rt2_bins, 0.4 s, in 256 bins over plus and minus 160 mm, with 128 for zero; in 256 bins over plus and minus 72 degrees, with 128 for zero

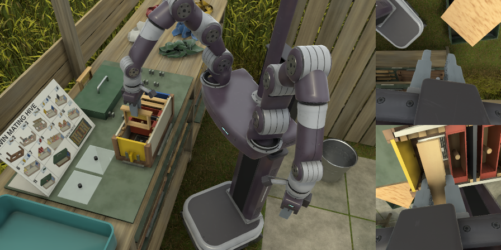R 429 -184 261, 0 -1 -100, -66 -75 0, 23. L 139 438 269, -1 1 -100, 78 63 0, 24. Base. Camera 639 719 1151, -31 -61 -73, -91 42 3

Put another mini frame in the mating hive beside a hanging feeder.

0 128 126 112 129 128 128 255 128 128 128 128 128 128 190 128 128 128
